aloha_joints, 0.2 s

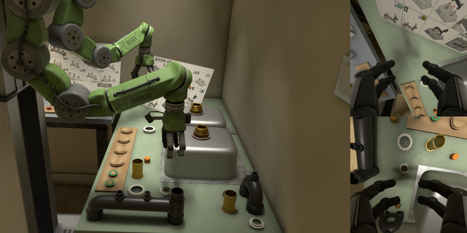R joints -6 -12 42 83 122 146 28, 453 -154 146, 0 0 -100, -17 99 0, 42, tips 18 -32 136, 18 26 130, -18 25 130, -18 -25 129. L joints 52 -24 69 66 124 144 -129, 313 493 186, 1 -1 -100, 94 -34 1, 58, tips 18 37 146, 18 -37 146, -18 -37 146, -18 37 146. Torso joints 723. Base. Camera 422 -1030 637, 4 92 -38, 100 -2 5
[0.910, -0.412, 1.200, 1.150, 2.157, 2.515, -2.250, 0.46, 0.018, 0.037, 0.146, 0.018, -0.037, 0.146, -0.018, -0.037, 0.146, -0.018, 0.037, 0.146, -0.111, -0.216, 0.725, 1.446, 2.124, 2.548, 0.492, 0.34, 0.018, -0.032, 0.136, 0.018, 0.026, 0.130, -0.018, 0.025, 0.130, -0.018, -0.025, 0.129, 0.723, 0.000, 0.000, 0.000]

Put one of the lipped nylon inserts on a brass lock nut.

[0.916, -0.413, 1.198, 1.151, 2.152, 2.511, -2.245, 0.46, 0.019, 0.037, 0.146, 0.018, -0.037, 0.146, -0.018, -0.038, 0.146, -0.018, 0.037, 0.146, -0.087, -0.217, 0.622, 1.484, 2.219, 2.409, 0.526, 0.33, 0.018, -0.028, 0.130, 0.018, 0.028, 0.130, -0.018, 0.028, 0.131, -0.018, -0.028, 0.130, 0.723, 0.000, 0.000, 0.000]
